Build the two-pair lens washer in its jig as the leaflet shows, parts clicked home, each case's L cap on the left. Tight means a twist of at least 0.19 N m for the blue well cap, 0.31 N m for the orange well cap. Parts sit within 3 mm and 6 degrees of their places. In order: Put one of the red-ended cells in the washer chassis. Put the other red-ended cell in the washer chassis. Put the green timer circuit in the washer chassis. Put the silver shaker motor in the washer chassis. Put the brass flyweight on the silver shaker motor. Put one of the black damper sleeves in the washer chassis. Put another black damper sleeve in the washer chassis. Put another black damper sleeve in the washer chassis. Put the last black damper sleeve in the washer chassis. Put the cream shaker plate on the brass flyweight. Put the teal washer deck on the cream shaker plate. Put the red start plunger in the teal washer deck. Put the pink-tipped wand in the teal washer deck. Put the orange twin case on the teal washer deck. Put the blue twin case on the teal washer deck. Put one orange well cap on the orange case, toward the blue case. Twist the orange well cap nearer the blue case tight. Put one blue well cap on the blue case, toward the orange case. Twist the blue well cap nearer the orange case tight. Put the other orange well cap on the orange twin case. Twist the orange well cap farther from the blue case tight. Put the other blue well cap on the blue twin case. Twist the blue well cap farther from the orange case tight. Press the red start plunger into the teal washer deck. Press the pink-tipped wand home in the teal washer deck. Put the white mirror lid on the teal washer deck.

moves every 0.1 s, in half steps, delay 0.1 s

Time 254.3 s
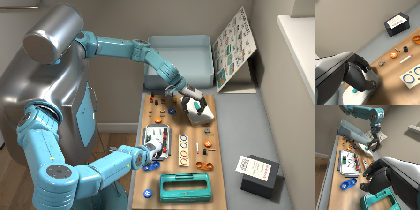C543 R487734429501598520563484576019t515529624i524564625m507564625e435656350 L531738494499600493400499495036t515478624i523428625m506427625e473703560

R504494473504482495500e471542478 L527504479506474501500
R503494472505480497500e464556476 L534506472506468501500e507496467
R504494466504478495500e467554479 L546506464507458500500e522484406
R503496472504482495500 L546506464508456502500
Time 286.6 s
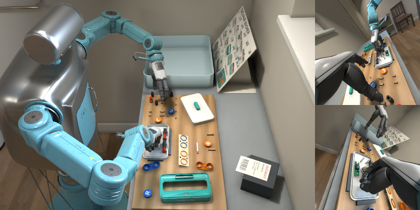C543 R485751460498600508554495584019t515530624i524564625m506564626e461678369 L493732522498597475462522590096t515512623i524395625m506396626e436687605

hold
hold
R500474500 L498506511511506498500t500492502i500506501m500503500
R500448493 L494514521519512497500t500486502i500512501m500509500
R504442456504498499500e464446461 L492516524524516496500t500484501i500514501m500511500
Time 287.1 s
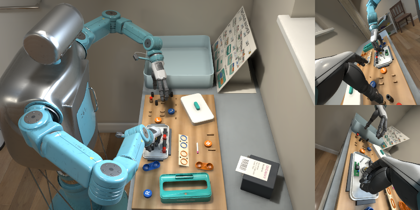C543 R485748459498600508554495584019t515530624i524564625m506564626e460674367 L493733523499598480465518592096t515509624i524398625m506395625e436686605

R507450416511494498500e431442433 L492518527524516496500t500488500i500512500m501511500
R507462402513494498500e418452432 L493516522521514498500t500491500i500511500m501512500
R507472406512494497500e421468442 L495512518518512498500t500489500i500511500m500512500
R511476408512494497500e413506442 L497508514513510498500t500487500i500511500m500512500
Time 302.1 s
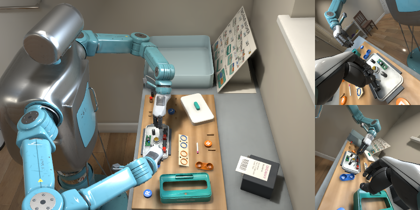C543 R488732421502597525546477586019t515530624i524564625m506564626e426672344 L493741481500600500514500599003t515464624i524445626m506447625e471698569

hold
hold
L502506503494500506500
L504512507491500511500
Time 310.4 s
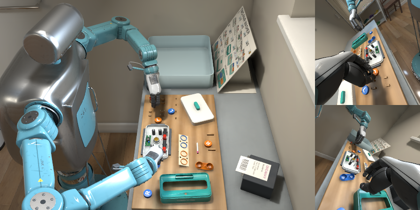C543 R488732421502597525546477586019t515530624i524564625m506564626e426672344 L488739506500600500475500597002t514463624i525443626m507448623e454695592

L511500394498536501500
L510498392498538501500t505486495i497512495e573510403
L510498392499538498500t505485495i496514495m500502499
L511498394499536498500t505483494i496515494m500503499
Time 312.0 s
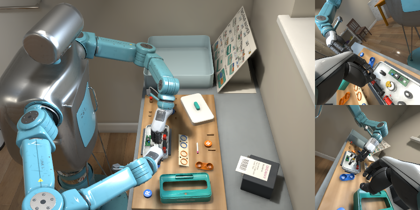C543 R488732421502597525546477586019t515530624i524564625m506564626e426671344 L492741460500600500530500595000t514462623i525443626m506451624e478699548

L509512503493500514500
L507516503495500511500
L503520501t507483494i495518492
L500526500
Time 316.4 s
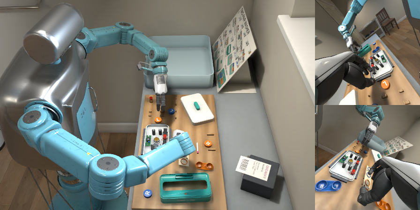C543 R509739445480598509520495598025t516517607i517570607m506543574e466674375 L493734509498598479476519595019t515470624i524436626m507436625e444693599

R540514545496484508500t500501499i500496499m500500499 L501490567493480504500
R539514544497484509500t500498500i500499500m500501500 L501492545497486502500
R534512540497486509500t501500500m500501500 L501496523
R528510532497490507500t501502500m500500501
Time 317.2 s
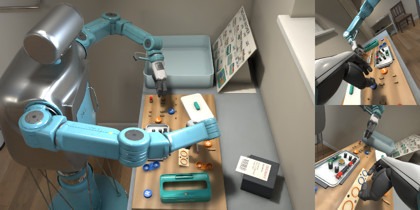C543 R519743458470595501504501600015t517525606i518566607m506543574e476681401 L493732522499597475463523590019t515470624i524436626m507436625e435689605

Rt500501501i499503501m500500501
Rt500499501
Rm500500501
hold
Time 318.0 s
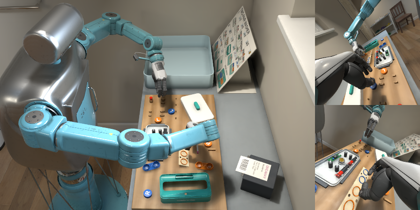C543 R518748458469595501505500600014t517526606i517568608m506543574e475684400 L493732522499597475463522590019t515470624i524436626m507436625e435689605

R496554501502500499500e498526511
R498542501
R500528500
R501514497
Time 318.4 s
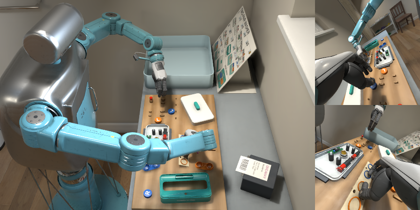C543 R518757458470595502505499600014t517526606i517568608m506543574e475689403 L493732522499597475463522590019t515470624i524436626m507436625e435689605

R500504500
hold
Rt500505500i500495500
hold
Ri501495500
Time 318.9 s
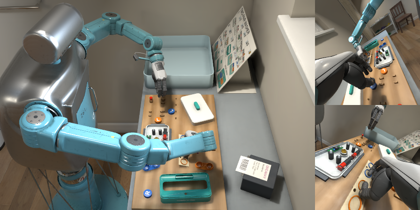C543 R518758458470595502505500600010t517529606i517565608m506543574e475689403 L493732522499597475463522590019t515470624i524436626m507436625e435689605

Rt500498500i501495500
Ri500499500
Rt500500499i500498498m500500499
R499504498t500504498i500496497m500500497
Rt500506498i501494497
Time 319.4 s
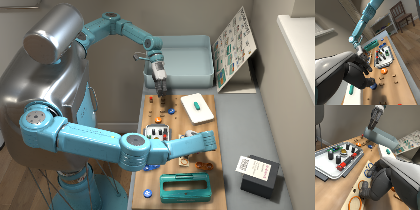C543 R518758458470595502505499600009t517528606i518562607m506543574e475689403 L493732522499597475463523590019t515470624i524436626m507436625e435689605

Rm500500497
Rt500506498i501493498m500500497
Rm500500497
Rm500500497
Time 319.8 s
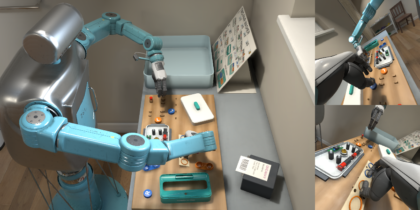C543 R518758458470595502505499600008t517530606i518563607m506543570e475689403 L493732521499597475463523590019t515470624i524436626m507436625e435689605

hold
R500500500m500500497
R500492500
R500478500m500500497
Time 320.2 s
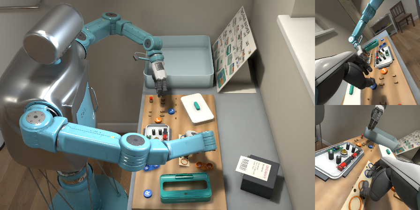C543 R518757458470595502505500600008t517530606i518562608m506543566e475689402 L493732522499597475463522590019t515470624i524436626m507436625e435689605

R500458500t501503498i501495497m500501497
R487448506499500496500t501501499i501497498m500501498
R463446517499500488500t500501499m500501500e493442442
R435458529499500481500
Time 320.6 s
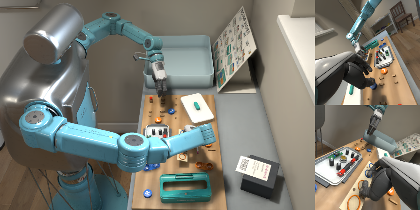C543 R515747460474597501505500600008t518530607i518562608m506544564e474680395 L493732522499597475463523590019t515470624i524436626m507436625e435689605

R413478539498500475500i500496499
R405494544498500472500t499502498i500496498
R407498545499500474500t500503498i501495498m500500499e492432488
R425502536501500480500t500504498i501494497e499434513
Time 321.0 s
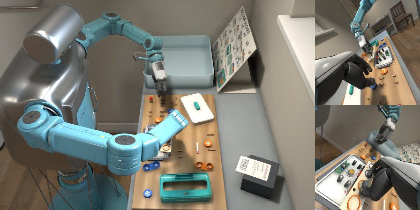C543 R497745468494600500506501600008t518530606i518562608m506545564e472667386 L493732521499597475463523590019t515470624i524436626m507436625e435689605

R450512522502498489500e502454521
R473514511501498494500t500505497i501493496e503482515
Rt499504497i501494497e502494506
R498502501t500502498i501496498
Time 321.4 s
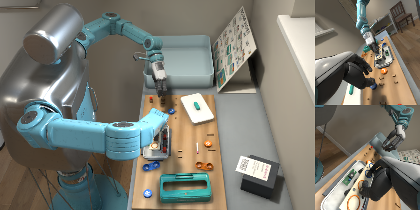C543 R490747471500600500505500600008t518530607i518562608m506545563e472660390 L493732521499597475463522590019t515470624i524436626m507436625e435689605

Rt499501499
Rm500500501
Ri500497499
Rm500500502
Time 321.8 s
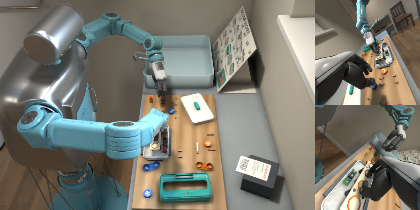C543 R490747471500600500505500600008t518530607i518562608m506545564e472660390 L493732521499597475463522590019t515470624i524436626m507436625e435689605

hold
hold
R500504500499498506500
R500508500498496511500
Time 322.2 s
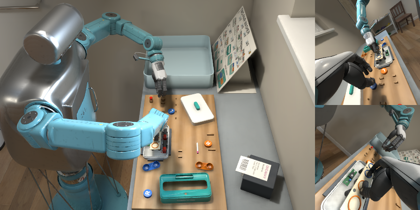C543 R490747471498600500504500600008t517530607i518562608m506545565e472662390 L493732522499597475463523590019t515470624i524436626m507436625e435689605

R502512499498498508500
R502514499
R500516500
R500516500
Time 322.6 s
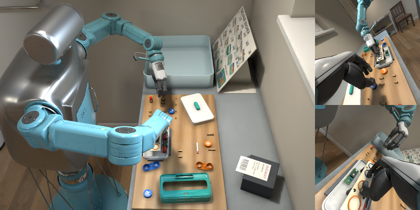C543 R490750471495600499504501600008t517530607i518562608m506545565e473666389 L493732522499597475463522590019t515470624i524436626m507436625e435689605

R500510500
hold
hold
Rt500501499i500498499
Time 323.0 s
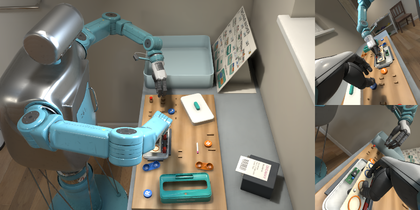C543 R490751471495600499504501600008t517530607i518562608m506545565e473667390 L493732522499597475463522590019t515470624i524436626m507436625e435689605

R500500500500498500500t499500500i500499500
Rt500499500i500501500
R500500500500500500500t500498500i500502500
Rt500497500i500503500
Ri500504500m500500502
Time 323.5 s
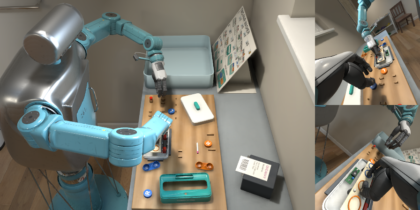C543 R490751471495600499503501600010t517529607i518563608m506545565e473667390 L493732522499597475463522590019t515470624i524436626m507436625e435689605

hold
hold
Rm500499502
Rm500499504
Rm500499505
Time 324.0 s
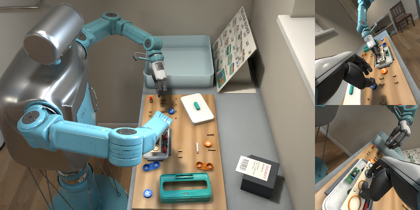C543 R490751471495600499503501600013t517527607i518567608m506544568e473667390 L493732522499597475463522590019t515470624i524436626m507436625e435689605

Rm500500505e498518494
Re495538482
R500502500e493548478
Rm500500501e491552479
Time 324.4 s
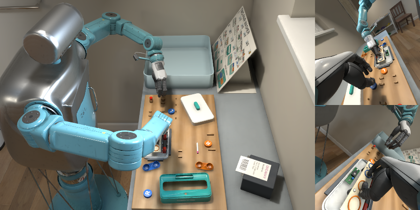C543 R490751471495600499503501600013t517527607i518567608m506544573e472673387 L493732522499597475463522590019t515470624i524436626m507436625e435689605

Re491550482
hold
Ri499499500e497514495
R500500500
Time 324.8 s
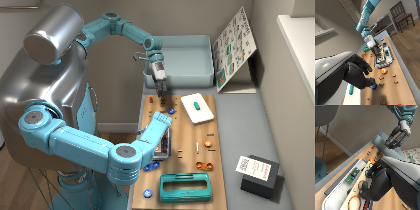C543 R490751471495600499503501600013t517527607i518567608m506543574e471680384 L493732521499597475463522590019t515470624i524436626m507436625e435689605

hold
hold
R500488500
R500474500
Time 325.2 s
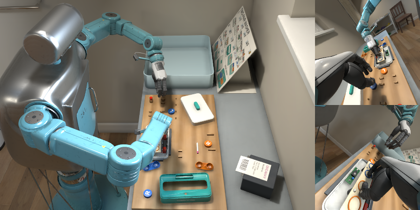C543 R490751471495600499503501600013t517527607i517566608m506543574e470680384 L493732522499597475463522590019t515470624i524436626m507436625e435689605

R500472500
R500478500
R500486500
hold
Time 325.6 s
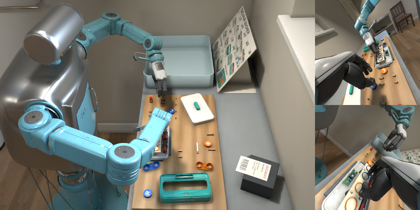C543 R490746471495600499503501600013t517527607i517566608m506543574e470678383 L493732522499597475463522590019t515470624i524436626m507436625e435689605

hold
hold
Rt500499501i500503501m500500501
Rt500489510i499515505m499503509
Rt500467515i499539508m498527535
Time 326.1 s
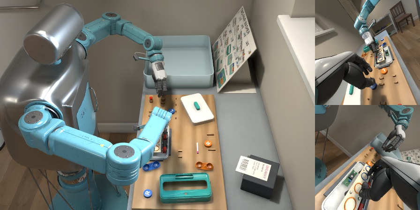C543 R490745471495600499503501600018t517524610i517571610m506544577e470678383 L493732522499597475463522590019t515470624i524436626m507436625e435689605

Rt498448505i502552501m498565539
Rt496451492i505546493m499579522
Rt498468486i505527490m500558501
Rt500485489m500528493
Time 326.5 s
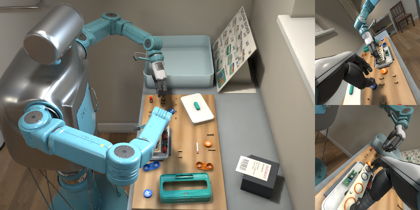C543 R490745471495600499503501600096t515469612i520627609m504619613e470678383 L493732522499597475463522590019t515470624i524436626m507436625e435689605

Ri501503498m500511495
Rt500498497
R504494492t500508506i500494505m500495505
R512484478t500512509i500489509m500489509
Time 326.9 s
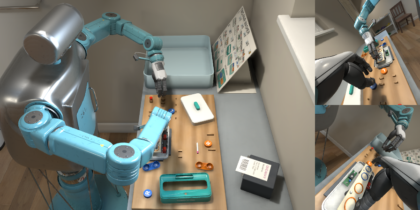C543 R490745471495600499503501600096t515465608i521629608m504628610e470678383 L493732522499597475463523590019t515470624i524436626m507436625e435689605

R523480451t500511509i500488510m500488510
R535484423501498497500t500508506i500490508m500495504
R543488406t500505503i500494504m500496503e467500447
R547490401501498497500t500499500i500498501m500498501e465500451
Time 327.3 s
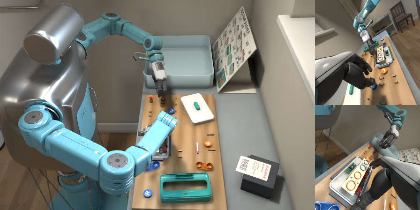C543 R497742456496600500502501600096t515477617i521616619m504618619e465678373 L493732521499597475463523590019t515470624i524436626m507436625e435689605

R549490400501496497500t500498498i500496501m500496502e468502459
R548492398t500497498i501500500m500499501
R548490398499498498500t500502501i500501500
R548490398498498497500t500503502i500500501m500499500
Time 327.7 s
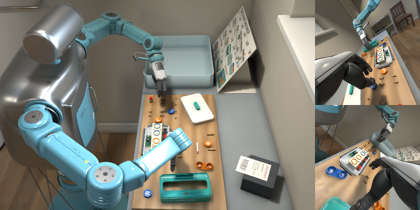C543 R507739434497600500500500600096t515476616i521615619m504616620e458679365 L493732522499597475463522590019t515470624i524436626m507436625e435689605

R545490405498498497500t500508503i500495502m500497500
R540492416501498497500t500501500i500499500m500500499e496498493
R532494433i500501499m500501500e498496497
R524496450499498498500t500498499
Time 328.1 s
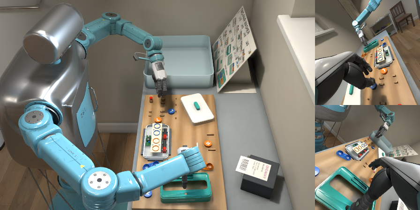C543 R516737416499600501499499600096t515480618i521613619m504615620e456679363 L493732521499597475463522590019t515470624i524436626m507436625e435689605

R514496471
R505498489i500501500
hold
R500500500
